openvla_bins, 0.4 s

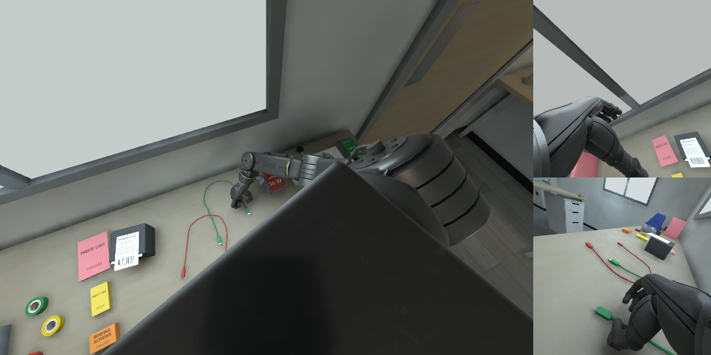R -94 115 825, 18 71 68, -86 45 -24, 16, tips 14 20 91, 14 59 92, 5 37 62, -8 34 56, -18 33 50. L -515 65 213, 0 47 88, 64 68 -36, 81, tips 13 10 103, 18 -89 104, 3 -90 105, -11 -90 102, -24 -88 86. Base. Head -40 62. Camera 807, 0 -47 -88

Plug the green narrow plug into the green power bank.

131 134 129 128 128 128 49 128 128 128 128 128 128 128 128 128 128 128 128 128 128 128 128 128 128 128 128 128 255 128 128 128 128 128 128 128 128 128 128 128 128 128 128 128 128 128 128 128 128
